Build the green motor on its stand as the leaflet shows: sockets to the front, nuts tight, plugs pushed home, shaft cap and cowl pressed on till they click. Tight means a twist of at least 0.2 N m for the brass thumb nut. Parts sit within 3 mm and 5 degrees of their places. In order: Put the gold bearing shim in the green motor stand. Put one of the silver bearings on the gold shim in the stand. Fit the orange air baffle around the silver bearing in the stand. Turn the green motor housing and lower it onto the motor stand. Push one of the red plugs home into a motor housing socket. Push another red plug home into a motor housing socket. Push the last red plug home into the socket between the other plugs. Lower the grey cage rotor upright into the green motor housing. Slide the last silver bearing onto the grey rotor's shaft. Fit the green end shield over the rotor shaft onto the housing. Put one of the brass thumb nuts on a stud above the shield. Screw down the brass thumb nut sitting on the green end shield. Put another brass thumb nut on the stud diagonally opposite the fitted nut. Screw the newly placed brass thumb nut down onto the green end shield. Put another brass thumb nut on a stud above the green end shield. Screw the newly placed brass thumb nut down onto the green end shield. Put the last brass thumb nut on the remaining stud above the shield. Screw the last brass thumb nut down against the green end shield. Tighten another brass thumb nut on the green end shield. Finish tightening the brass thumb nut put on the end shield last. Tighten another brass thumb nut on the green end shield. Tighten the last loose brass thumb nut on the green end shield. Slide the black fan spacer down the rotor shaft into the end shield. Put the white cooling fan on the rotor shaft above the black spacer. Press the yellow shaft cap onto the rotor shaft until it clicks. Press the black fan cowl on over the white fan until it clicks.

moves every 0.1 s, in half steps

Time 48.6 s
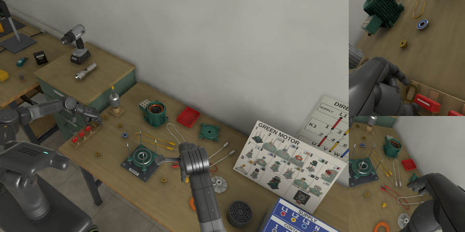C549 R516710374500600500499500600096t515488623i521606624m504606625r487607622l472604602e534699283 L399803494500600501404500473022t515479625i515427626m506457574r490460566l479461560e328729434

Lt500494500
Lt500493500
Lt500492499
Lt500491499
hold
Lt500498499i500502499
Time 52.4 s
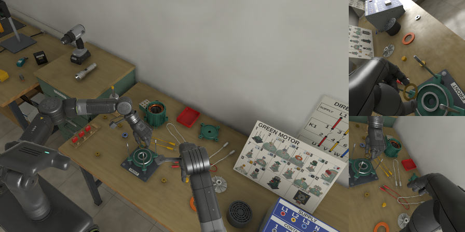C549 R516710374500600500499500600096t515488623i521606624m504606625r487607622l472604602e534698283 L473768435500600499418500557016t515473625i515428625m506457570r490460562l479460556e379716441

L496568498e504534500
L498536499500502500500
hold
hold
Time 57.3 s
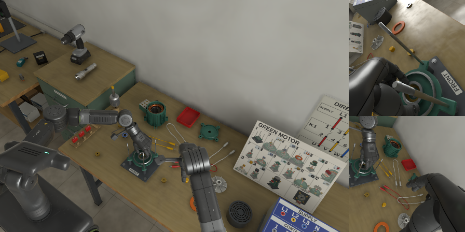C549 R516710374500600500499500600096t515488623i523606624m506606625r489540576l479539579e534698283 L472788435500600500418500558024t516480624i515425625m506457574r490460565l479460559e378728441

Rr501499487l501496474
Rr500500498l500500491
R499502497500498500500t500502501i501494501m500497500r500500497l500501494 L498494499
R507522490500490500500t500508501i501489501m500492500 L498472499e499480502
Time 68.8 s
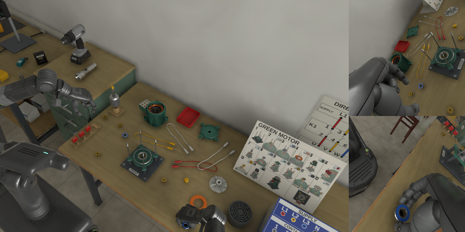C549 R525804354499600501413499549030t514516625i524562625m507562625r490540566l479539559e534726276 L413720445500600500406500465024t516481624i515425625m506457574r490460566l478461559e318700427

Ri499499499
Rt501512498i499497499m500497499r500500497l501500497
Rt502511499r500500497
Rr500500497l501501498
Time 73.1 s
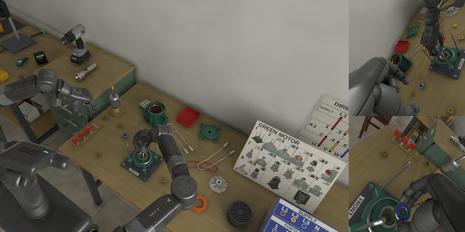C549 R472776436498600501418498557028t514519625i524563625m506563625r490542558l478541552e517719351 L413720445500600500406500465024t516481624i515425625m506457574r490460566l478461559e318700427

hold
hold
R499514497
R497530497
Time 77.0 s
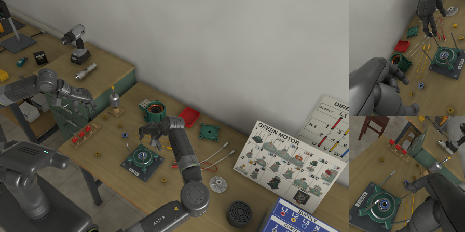C549 R486749424499600501420499560092t515492624i524597627m506602625r490540566l478539559e525706339 L413720445500600500406500465024t516481624i515425625m506457574r490460566l478461559e318700427

R585508429499504502500e540504421
R585510429498506499500
R585514429
R587514430500504500500
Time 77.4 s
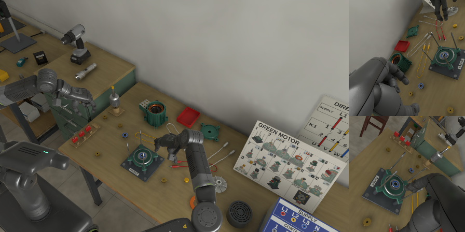C549 R504752410499600501422499562092t515492624i524597627m506602625r490540566l478539559e532708323 L413720445500600500406500465024t516481624i515425625m506457574r490460566l478461559e318700426

R588514428500504500500e521516424
R586514427498504499500e516512426
R585516429498504499500e511508432
R584522431498506499500
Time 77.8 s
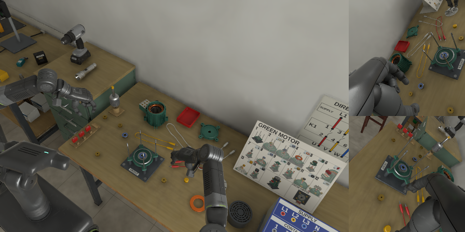C549 R522755396499600501424499565092t515492624i524597627m506602625r490540566l478539559e536711307 L413720445500600500406500465024t516481624i515425625m506457574r490460566l478461559e318700427

R581530433
R577546436500504500500
R569560445500504500500
R554578454498504499500
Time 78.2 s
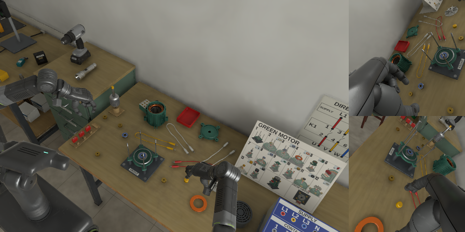C549 R538766383499600500426499567092t515492624i524597627m506602625r490540566l478539559e537716297 L413720445500600500406500465024t516481624i515425625m506457574r490460566l478461559e318700426

R542592464498504499500e498526479
R529600476501506498500e499526487
R516598485501506498500
R505586494
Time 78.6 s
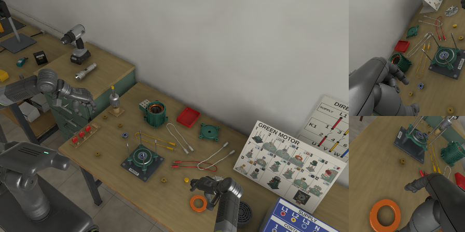C549 R543787379499600500429500570092t515492624i524597627m506602625r490540566l478539559e537723294 L413720445500600500406500465024t516481624i515425625m506457574r490460566l478461559e318700427

R501564498500502500500
R498536499
hold
R498498499501500498500
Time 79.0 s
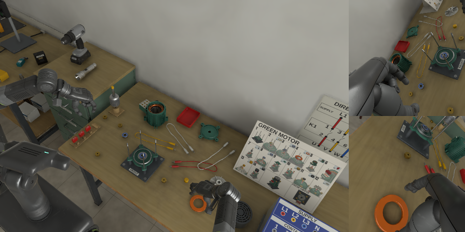C549 R543794379499600500429499570092t515492624i524597627m506602625r490540566l478539559e537727295 L413720445500600500406500465024t516481624i515425625m506457574r490460566l478461559e318700427

hold
R498500499
R498520499
R496542500
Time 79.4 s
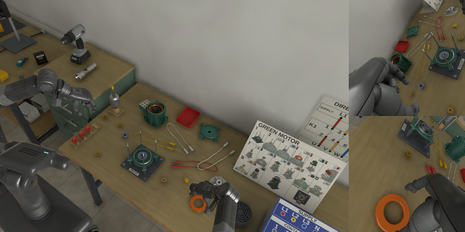C549 R543797379500600500429500570092t515492624i524597627m506602625r490540566l478539559e537727295 L413720445500600500406500465024t516481624i515425625m506457574r490460566l478461559e318700427

R496550500
R498542499
R499524497
R498508499
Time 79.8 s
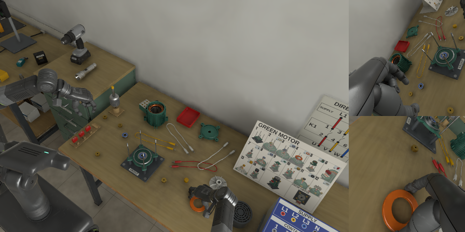C549 R543804379500600500429500570092t515492624i524597627m506602625r490540566l478539559e536731297 L413720445500600500406500465024t516481624i515425625m506457574r490460566l478461559e318700427

Ri500505498
Ri500506498
Rt500503500i500505498m500496500
Rt500505500i500502498m500494500
Rt500505500
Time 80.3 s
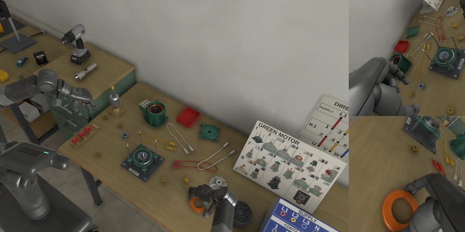C549 R542804379500600501429499570087t515496624i523597627m506598625r490540566l478539559e536731297 L413720445500600500406500465024t516481624i515425625m506457574r490460566l478461559e318700427

Rt500505500i501502499m500494501
Rt500505500m500494501
Rt500505500
Rt500505500i500508498m500495500
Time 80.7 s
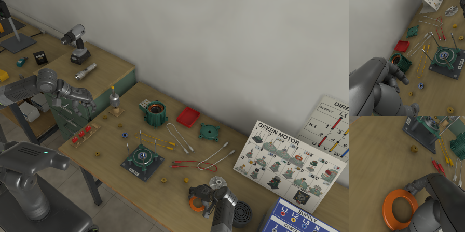C549 R542804379500600501429499570079t515501624i524596627m506595625r490540566l478539559e536731297 L413720445500600500406500465024t516481624i515425625m506457574r490460566l478461559e318700427

Rt500499500m500495500
Rt500501500i500506498m500499500
Rt500506500i500501500m500497500r500500498l501500499
Rt500509500i500498500r500500497l501500497
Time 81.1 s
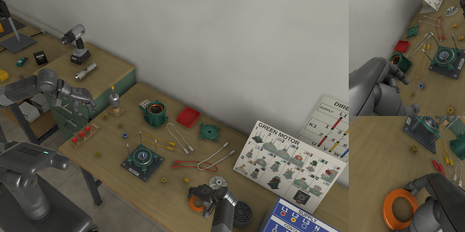C549 R542804379500600501429499570080t515502624i523601626m506594625r490540565l479539559e536731297 L413720445500600500406500465024t516481624i515425625m506457574r490460566l478461559e318700427

Ri500499500m500496500
Ri500498500m500494500r500500497
Rt500507500m500493500r500500497l500500498
Ri500498500l500500498
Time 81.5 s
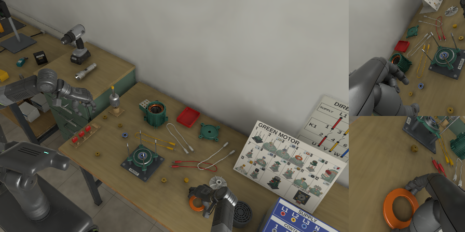C549 R542804379500600500429499570078t515504624i523599626m506595625r490540562l479539555e536731297 L413720445500600500406500465024t516481624i515425625m506457574r490460566l478461559e318700427

R501496498r500500497l500501498e501490503
R501474498
R497444501m500492500r500501498l500501498
R489418506
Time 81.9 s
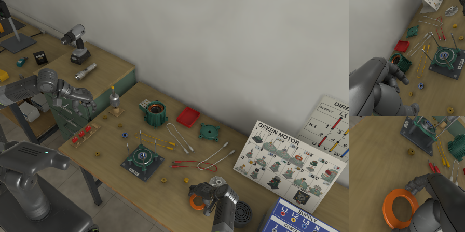C549 R542797379500600500429500570077t515504624i523598626m506594625r490540559l478541553e536728296 L413720445500600500406500465024t516481624i515425625m506457574r490460566l478461559e318700427

R478404514500498500500
R463406529498496499500r500501499l500501499
R448414542498494499500e503464523
R437428551500494500500e501468531
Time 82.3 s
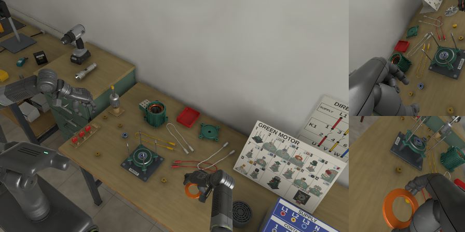C549 R534779386501600500427501568077t515504624i523598626m506594625r490541558l478541552e537721297 L413720445500600500406500465024t516481624i515425625m506457574r490460566l478461559e318700427

R431436555500496500500r499501499e500474539
R428442557500496500500e497478545
R425446558500494500500e495476555
R425450558e492474560
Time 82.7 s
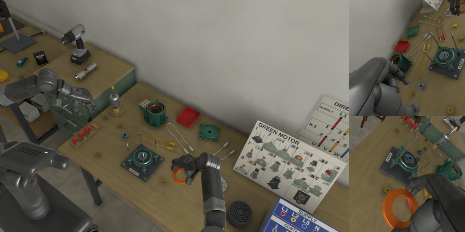C549 R519767398501600500424501565077t515504624i523598626m506594625r490542557l478542552e537716307 L413720445500600500406500465024t516481624i515425625m506457574r490460566l478461559e318700427

R424450560500496500500
R424452560502496501500
R423452559502494501500
R425452558500494500500
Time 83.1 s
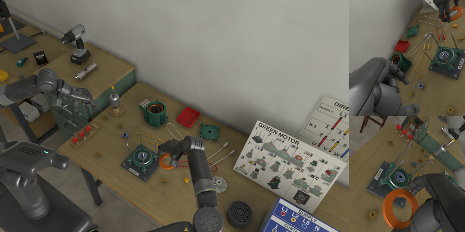C549 R503758411500600500422501563077t515504624i523598626m506594625r490542557l478542552e534712320 L413720445500600500406500465024t516481624i515425625m506457574r490460566l478461559e318700427

R425452558500496500500t499507500m501493500e472468571
R425452558502496501500e468466571
R425456558502496501500
R422464561500496500500
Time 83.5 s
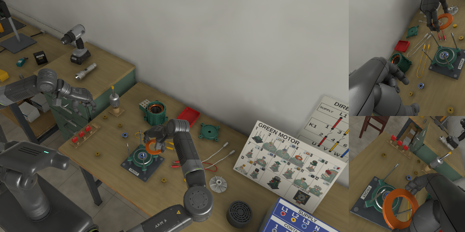C549 R487749424500600499420501560077t515504624i523598626m507594625r490542557l478542552e527706335 L413720445500600500406500465024t516481624i515425625m506457574r490460566l478461559e318700427

R422478561500496500500
R431510555503494499500e456498563
R445548543
R470580524502498501500
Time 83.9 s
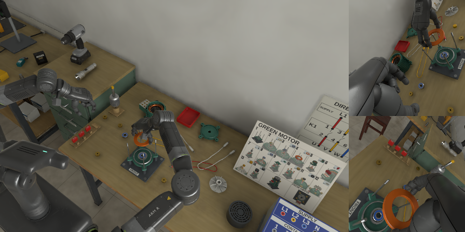C549 R473754435501600500418501558077t515504624i523598626m507594625r490542557l478542552e518706348 L413720445500600500406500465024t516481624i515425625m506457574r490460566l478461559e318699426

R491600505
R503602497e503552503
R502598495
R500582496
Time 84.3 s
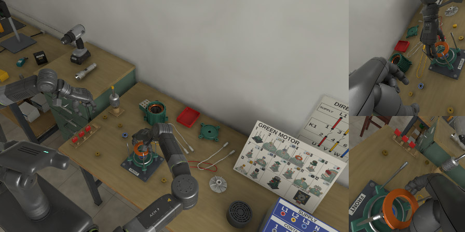C549 R473775435500600500418500558077t515504624i523598626m507594625r490542557l478542552e517717350 L413720445500600500406500465024t516481624i515425625m506457574r490460566l478461559e318700427

R499562497
R499532497
hold
hold
Rt501507501i500500501m499493500
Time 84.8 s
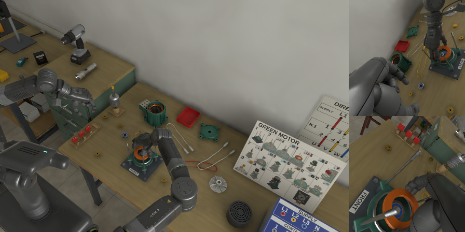C549 R473781435500600500418500558077t515504624i523598626m507594625r490542557l478542552e517722350 L413720445500600500406500465024t516481624i515425625m506457574r490460566l478461559e318700426

R501498498
R501500498
R499504497
R500508496
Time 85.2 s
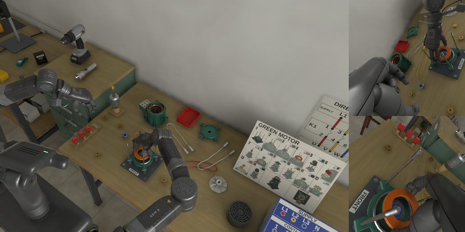C549 R473782435500600500418500558077t516504625i523598627m506594625r490542557l478542552e517722350 L413720445500600500406500465024t516481624i515425625m506457574r490460566l478461559e318700426

R500510496
R502510496
R501510498
R499508497
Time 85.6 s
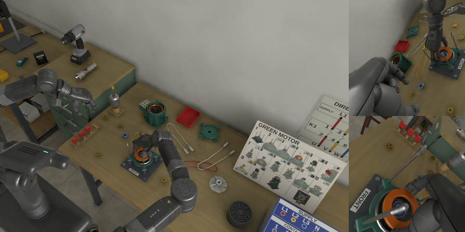C549 R473785435500600500418500558077t516504625i523598627m506594625r490542557l478542552e517724350 L413720445500600500406500465024t516481624i515425625m506457574r490460566l478461559e318700427

R499508497t499507500
R501508498
R501510498
R501510498e498500504
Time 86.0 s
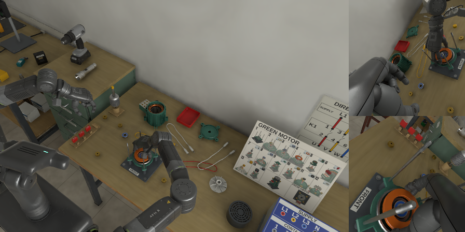C549 R473787435500600500418500558077t515504625i523598627m506594625r490542557l478542552e517725350 L413720445500600500406500465024t516481624i515425625m506457574r490460566l478461559e318700427

R502510496
R502506496
hold
R501498498
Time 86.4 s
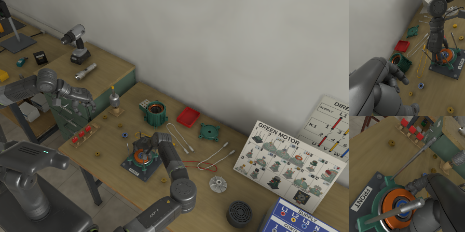C549 R473788435500600500418500558077t515504625i523598627m506594625r490542557l478542552e517725351 L413720445500600500406500465024t516481624i515425625m506457574r490460566l478461559e318700427

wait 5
Rt499505500m501495500
Rt500501500m500499500
Rt500499500i500501500m500501500
Rt500499500i500502499m500502500
Rt500498500m500502500
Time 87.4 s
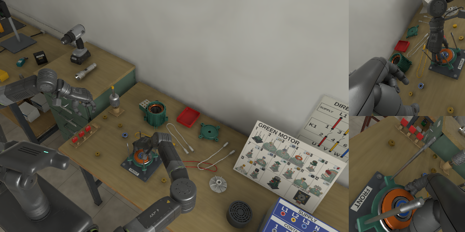C549 R473788435500600500418500558079t515503624i523598627m506595625r490542557l478542552e517725351 L413720445500600500406500465024t516481624i515425625m506457574r490460566l478461559e318700427

Rt500497500m500503500
R502498496
Ri500504499
hold
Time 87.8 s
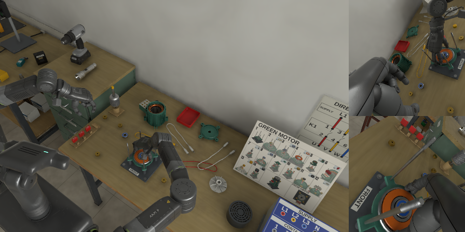C549 R473788435500600500418500558083t515500624i523599627m506598625r490542557l478542552e517725351 L413720445500600500406500465024t516481624i515425625m506457574r490460566l478461559e318700427

Ri500504499
Rt500497500m500501500r500499502l500499501
Rt500495500i500503499r500499504
Rl501498503
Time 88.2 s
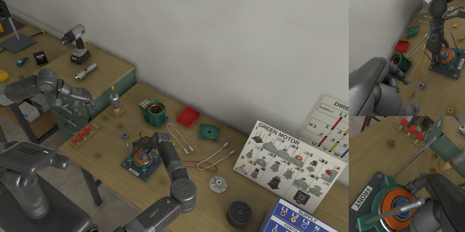C549 R473788435501600500418501558089t515496624i523602626m506599625r490541560l478541553e517725351 L413720445500600500406500465024t516481624i515425625m506457574r490460566l478461559e318700427

Rt500497500l501498504
Ri501500500r500500502
R501490498i500499500r500500502l501499503
R501470498i500498500r500500502
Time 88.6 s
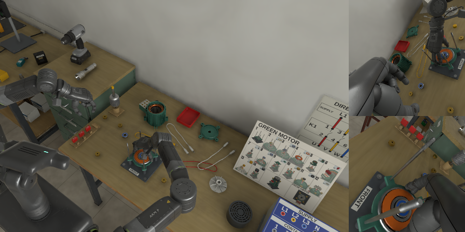C549 R473787435501600500418500558090t515494624i523599626m506599625r490541563l479538557e517725351 L413720445500600500406500465024t516481624i515425625m506457574r490460566l478461559e318700427

R501446498i500500499r500500502l500500502
R499424497i500501499r500500502
R499410497i501503498e503452499
R501402498i501503498r500500501l500500501e500446500
